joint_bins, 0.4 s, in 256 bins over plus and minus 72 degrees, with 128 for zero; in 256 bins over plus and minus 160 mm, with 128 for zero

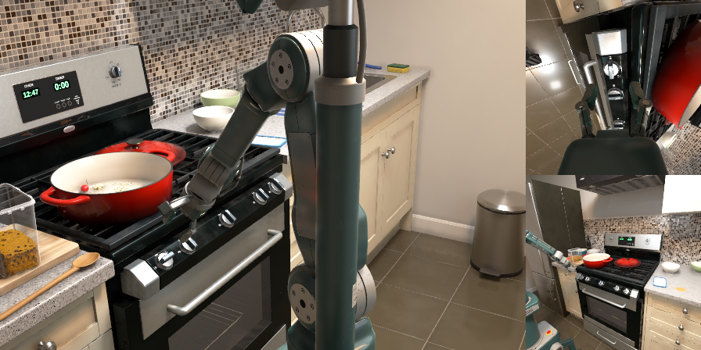R joints 22 3 134 58 19 18, 444 -113 67, 58 6 -81, 81 -5 58, 44. Base. Camera -340 758 636, 50 -78 -36, -85 -53 -3

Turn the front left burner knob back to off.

126 130 129 136 121 119 160 128 128 128
